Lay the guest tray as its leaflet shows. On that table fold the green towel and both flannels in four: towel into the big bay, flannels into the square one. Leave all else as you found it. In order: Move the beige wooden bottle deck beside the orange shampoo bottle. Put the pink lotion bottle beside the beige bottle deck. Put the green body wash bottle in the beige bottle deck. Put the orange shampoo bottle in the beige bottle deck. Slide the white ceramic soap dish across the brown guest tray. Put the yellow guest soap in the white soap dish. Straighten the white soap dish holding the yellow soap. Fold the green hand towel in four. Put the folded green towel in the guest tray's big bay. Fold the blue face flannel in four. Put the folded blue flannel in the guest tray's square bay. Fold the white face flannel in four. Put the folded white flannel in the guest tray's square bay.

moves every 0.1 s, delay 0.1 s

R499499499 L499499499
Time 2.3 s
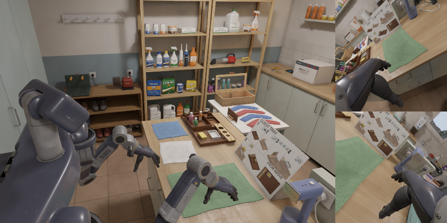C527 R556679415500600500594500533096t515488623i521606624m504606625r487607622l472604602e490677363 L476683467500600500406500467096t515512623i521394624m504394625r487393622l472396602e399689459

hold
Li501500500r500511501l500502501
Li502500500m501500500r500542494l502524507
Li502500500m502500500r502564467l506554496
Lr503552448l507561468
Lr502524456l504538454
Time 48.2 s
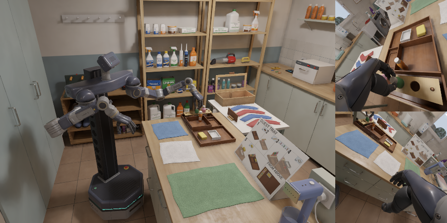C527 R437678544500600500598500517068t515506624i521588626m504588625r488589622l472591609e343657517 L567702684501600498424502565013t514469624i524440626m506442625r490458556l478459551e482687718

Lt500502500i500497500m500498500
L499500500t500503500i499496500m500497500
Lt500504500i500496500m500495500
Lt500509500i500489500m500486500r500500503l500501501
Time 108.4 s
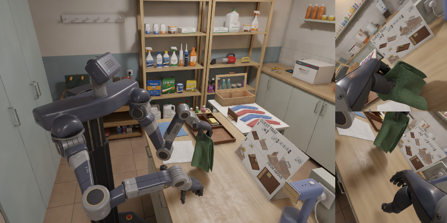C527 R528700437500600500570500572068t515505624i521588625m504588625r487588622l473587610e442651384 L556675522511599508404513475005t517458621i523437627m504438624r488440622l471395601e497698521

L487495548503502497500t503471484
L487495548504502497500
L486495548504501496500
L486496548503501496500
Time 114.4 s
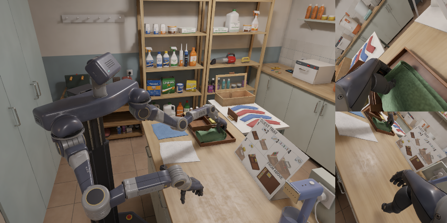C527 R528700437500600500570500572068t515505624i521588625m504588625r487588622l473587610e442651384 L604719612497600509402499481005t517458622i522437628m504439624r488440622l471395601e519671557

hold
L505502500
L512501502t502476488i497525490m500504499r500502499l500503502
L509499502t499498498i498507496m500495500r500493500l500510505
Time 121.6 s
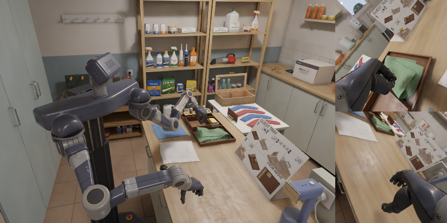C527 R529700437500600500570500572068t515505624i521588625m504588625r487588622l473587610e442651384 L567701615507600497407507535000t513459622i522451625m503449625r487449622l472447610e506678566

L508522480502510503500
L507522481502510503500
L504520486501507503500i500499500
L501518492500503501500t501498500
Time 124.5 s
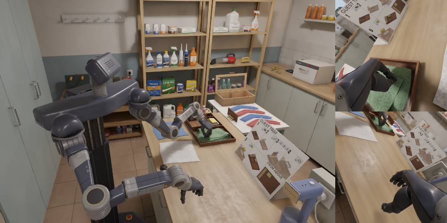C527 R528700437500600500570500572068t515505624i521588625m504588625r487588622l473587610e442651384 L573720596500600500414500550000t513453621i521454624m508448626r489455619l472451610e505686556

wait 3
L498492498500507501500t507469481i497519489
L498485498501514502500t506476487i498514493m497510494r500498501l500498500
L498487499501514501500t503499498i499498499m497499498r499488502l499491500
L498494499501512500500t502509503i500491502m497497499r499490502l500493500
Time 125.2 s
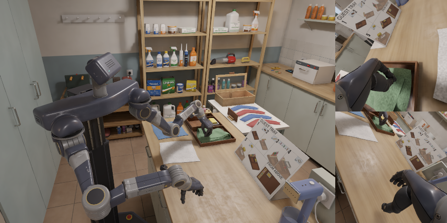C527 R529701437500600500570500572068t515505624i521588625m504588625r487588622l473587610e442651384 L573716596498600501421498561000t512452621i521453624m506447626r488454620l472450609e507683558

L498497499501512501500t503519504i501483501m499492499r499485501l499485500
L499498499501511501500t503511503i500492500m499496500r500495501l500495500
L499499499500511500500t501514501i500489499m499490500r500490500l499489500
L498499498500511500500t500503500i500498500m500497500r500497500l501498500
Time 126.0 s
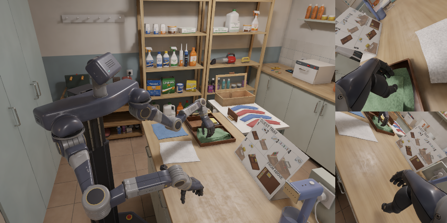C527 R529700437500600500570500572068t515505624i521588625m504588625r487588622l473587610e442651384 L573715595497600504447495585027t515474624i521432625m504432625r487431622l472430610e511675564

L498499498501511501500t500510500i500490500m500490500r500490500l500490499
L498499498501510501500t500512500i500488500m500488500r500489500l500488500
L499499499501506500500i500489500m500489500
Lr500494500
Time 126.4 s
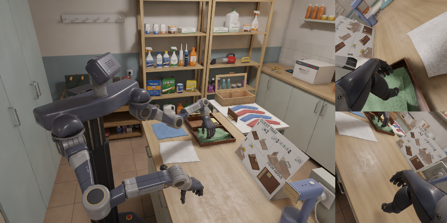C527 R529700437500600500570500572068t515505624i521588625m504588625r487588622l473587610e442651384 L573715594497600506461493592051t515486624i521420625m504419625r487419622l472416610e513672566

hold
hold
L498504499
L498510499
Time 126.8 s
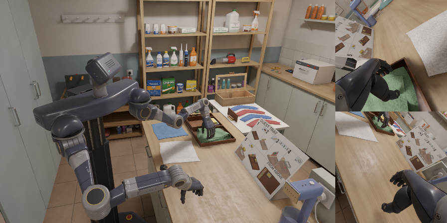C527 R529700437500600500570500572068t515505624i521588625m504588625r487588622l473587610e442651384 L573715594497600507461493592058t515490624i521416625m504416625r487416622l472414610e513671566

L498512500
L498511500t500498500i500503500m500503500r500503500l500503500
L499506499t501492500m500502500r500506500l500506500
L500502498t501483499i500508500m500504500
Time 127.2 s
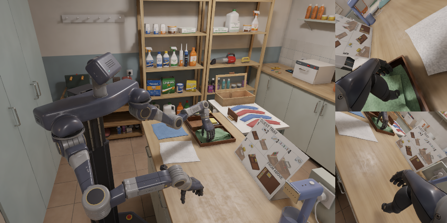C527 R529700437500600500570500572068t515505624i521588625m504588625r487588622l473587610e442651384 L573721594497600507461493592058t515490624i521417625m504417625r487417622l472416610e512672566

L500501497t502469494i499515498m500507499
L500501497t504458486i499523496m500512498r500504500l500503500
L500501497t503465486i499521495m500514497r500507500l500506500
L500500497t502483494i500514497m500513498r500509500l500509500
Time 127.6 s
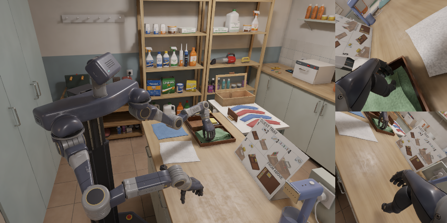C527 R528700437500600500570500572068t515505624i521588625m504588625r487588622l473587610e442651384 L573721593497600506461493592012t517456617i520433624m504425624r487423622l472421610e512672566

Lt500498501i500509498r500509500l500509500
L500500497t499504503i500507499m500503501r500508500l500508500
L500500497t498506504i500505500r500507500l500506500
L500500497t499507504m500500502r500505500l500505500
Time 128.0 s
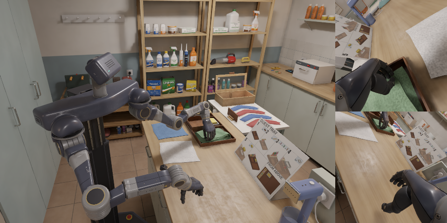C527 R528700437500600500570500572068t515505624i521588625m504588625r487588622l473587610e442651384 L574721592497600507462493592003t517455618i521436624m504436623r487433622l472432610e512673565

Lt499506503i500501500r500504500
L499499498t499506502r500504500l500503500
Lt499506503i500499501
L499499499t499507503i500498501
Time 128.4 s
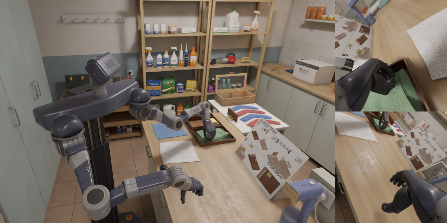C527 R528700437500600500570500572068t515505624i521588625m504588625r487588622l473587610e442651384 L574721591497600507461493592007t516460621i521438624m504436624r487438622l472436610e512673564

L499492500m500499501l500501500
L498484500r500502499l500501500
L498481502499497499500t499505501r500499500l500499500
L498481504498493499500t500507500i500497500m500498500r500495500l500495500
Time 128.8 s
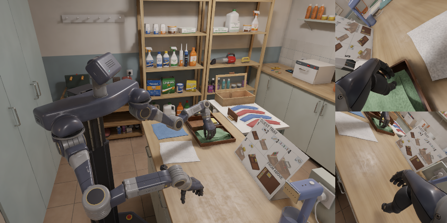C527 R529701437500600500570500572068t515505624i521588625m504588625r487588622l473587610e442651384 L574716591497600507461493592014t515465624i521436625m504435625r487440622l473437610e513673564

L497483506498488499500t500509500i500495500m500496500r500491500l500492500
L496485507498485498500m500497500r500494500
L496486508498484498500t500507501i500495501m500496501r500494500l500494499
L496485509498484498500t500505501i500496501m500496501r500495500l500495500
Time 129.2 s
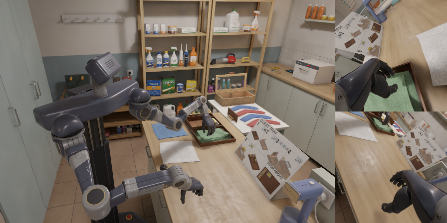C527 R529700437500600500570500572068t515505624i521588625m504588625r487588622l473587610e442651384 L573710594499600503444497583027t515474624i521432625m504432625r487432622l473430610e512675564

L496485508497484498500t500504500i500496500m500496500l500496500
L496486508497484498500t500503500m500497500r500497500l500497500
L497486508498485498500t500503500i500497500m500497500r500497500l500497500
L497487507498486499500m500498500
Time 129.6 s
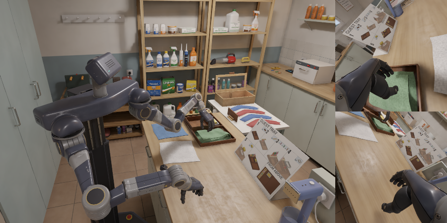C527 R529700437500600500570500572068t515505624i521588625m504588625r487588622l473587610e442651384 L572703598502600499425502566036t515479624i521427625m504428626r487427622l473425609e510677563

L497491504499491499500
hold
hold
hold
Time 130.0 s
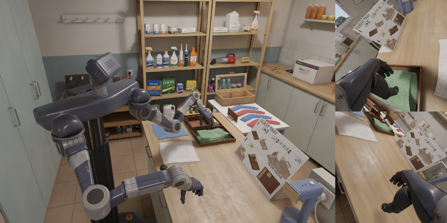C527 R529700437500600500570500572068t515505624i521588625m504588625r487588622l473587610e442651384 L572701599503600498418504558039t515480625i521426626m504426626r487425622l473423609e509678562

R500500505501507499500 L495500479499499500500t500502500i500498500m500498500r500499500l500499500
R500500509502515499500 L490500458498497501500t500503500i500497500m500497500r500497500l500497500
R500501509502518500500 L487500450498497501500t500503500m500497500
R500501509502517500500e501494499 L487500451498497501500t500503500i500497500m500497500r500497500l500497500
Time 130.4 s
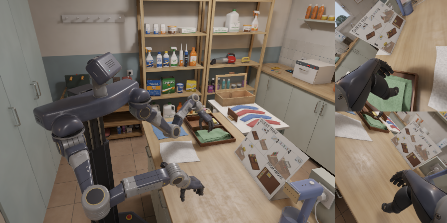C527 R529701440500600502579499561068t515505624i521588625m504588625r487588622l473587610e441651384 L570701587502600496417504555043t515482625i521424626m504424626r487423622l473421610e508684556

R500500511502517499500e504494501 L488501452498497501500t500503500r500498500
R501500512502517499500e505495502 L489501452498497501500t500503500i500497500m500497500r500497500l500497500
R501501512503517500500 L488500452498497501500t500503500
R501501511503518500500 L488500452498497501500t500503500i500497500m500497500r500497500l500497500
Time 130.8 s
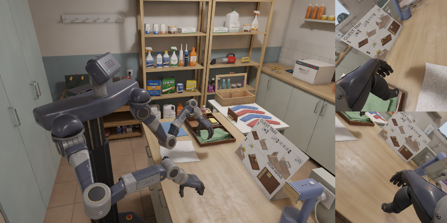C527 R530701445502600505592497538068t515505624i521588625m504588625r487588622l473587610e442649384 L565702565501600494414504551050t515486625i521421626m504421626r487420622l473418610e501694542

R500501511502518500500 L488500452498497501500
R500500511502517500500 L488501452497497501500t500503500i500497500m500497500r500497500l500497500
R500500511503517499500 L488501452497497501500
R500501511503517499500e510504510 L488500452498497501500t500503500i500497500m500497500r500497500l500497500
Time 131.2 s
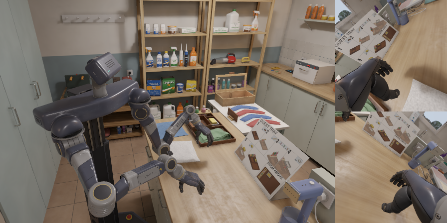C527 R531702450503600508599496512068t515505624i521588625m504588625r487588622l473587610e446650387 L560702544500600491412505547056t515489625i521418626m504418626r487417622l473414610e492701532

R501501511502517499500 L489500452498497501500
R501500511502518499500 L488501452498497501500t500504500i500497500m500497500r500497500l500498500
R501500511502518500500 L488501452498497501500
R500501511502517500500 L488500452498497501500t500503500i500497500m500497500r500497500l500498499
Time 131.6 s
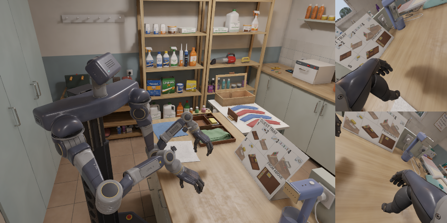C527 R532702455507599510599495485068t515505624i521588625m504588625r487588622l473587610e450652392 L555703522499599489409504542062t515492625i521415626m504415626r487414622l473411609e481704526

R500501511502517500500 L488500452498497501500
R500501510502516500500e513502517 L489501455498497500500m500498500
R500500506502510500500 L493500472
R499499502
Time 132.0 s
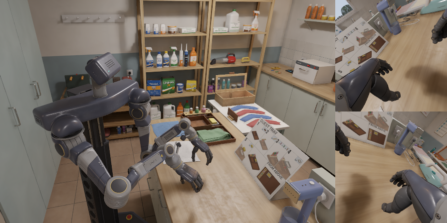C527 R533703459509599511592496462068t515505624i521588625m504588625r487588622l473587610e456655399 L551703502499599486408504538067t515494625i521412626m504412626r487412622l474413610e472706524

L499499500499500500500
Ll499496499
hold
B497504506
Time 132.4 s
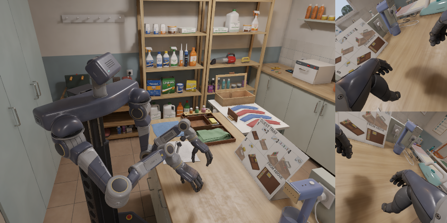C527 R533703459509599511592496461068t515505624i521588625m504588625r487588622l473587610e456655400 L550703501499599485408505538067t515494625i521412626m504412626r487412622l473412609e471706524

B493511517
B487519530
B482525542
B477531552
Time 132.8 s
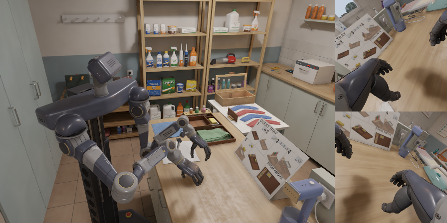C527 R535703473509599513594496467068t515505624i521588625m504588625r487588622l473587610e461655407 L550703516500599486405505532067t515494625i521412626m504412626r487412622l473409609e470706532

B473536560
B470540566
B468542571
B467543574
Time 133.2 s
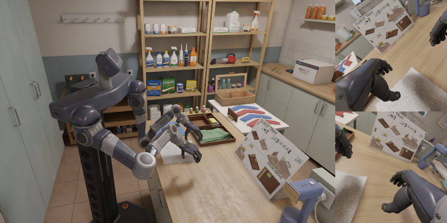C527 R537703518506599514599496486068t515505624i521588625m504588625r487588622l473587610e476655437 L543703563503599485401505513067t515494625i521412626m504412626r487412622l473409609e462706561

R499499500500500499500 B467544575
L498499499 B467543574
B468541570
B471538564
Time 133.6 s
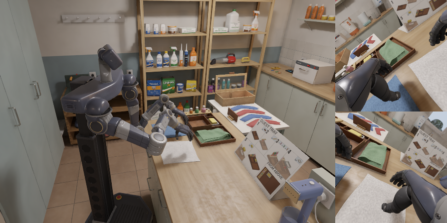C527 R528703570503599514600495509068t515505624i521588625m504588625r487588622l473587610e487655477 L523703616506599486401505490067t515494625i521412626m504412626r487412622l473409609e445706594

R498499497 B475534557
B480528548
B484522537
B489516525
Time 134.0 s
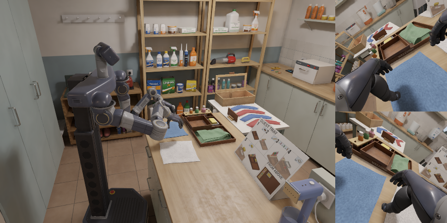C527 R513703606501599515597495525068t515505624i521588625m504588625r487588622l473587610e489655509 L501703650508599487404505474067t515494625i521412626m504412626r487412622l473409609e427706617

B494508513
hold
hold
hold
